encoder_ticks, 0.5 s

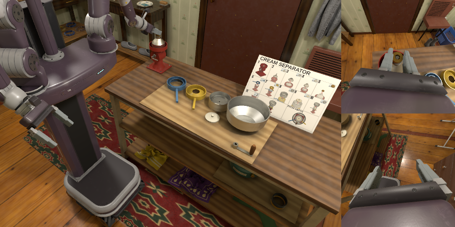R joints 58 -12 55 139 104 43 -4, 268 -252 310, 64 24 -73, 35 -94 0, 94. L joints 110 19 69 68 126 39 23, -6 690 273, 25 80 -55, 95 -31 -2, 29. Torso joints 825. Base. Camera 900 -514 933, -41 61 -68, 83 56 1
2710,1913,2674,3633,3233,2542,2001,94,3299,2262,2829,2821,3478,2489,2309,29,825,0,0,2048

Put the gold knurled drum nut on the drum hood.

2711,1913,2673,3633,3233,2542,2001,94,3304,2260,2829,2824,3474,2486,2308,0,825,0,0,2048
